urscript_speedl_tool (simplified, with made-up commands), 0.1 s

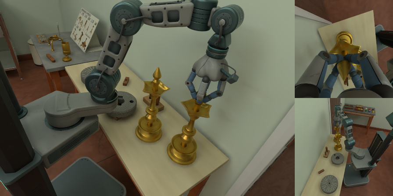R 227 370 515, 1 100 0, -89 0 46, 16, tips 0 -15 157, 15 0 157, 0 20 156, -19 0 157. Base. Camera 698, 6 61 79, 100 -10 0

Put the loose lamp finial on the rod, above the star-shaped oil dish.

speedl(in_tool([0.000, 0.000, 0.000, 0.00, 0.00, 0.00]), a=5)
rq_move(214)
set_thumb([0.000, -0.058, 0.003])
set_index([0.057, 0.000, 0.002])
set_middle([0.000, 0.039, 0.003])
set_ring([-0.037, 0.000, 0.003])
set_base([0.000, 0.000, 0.00])
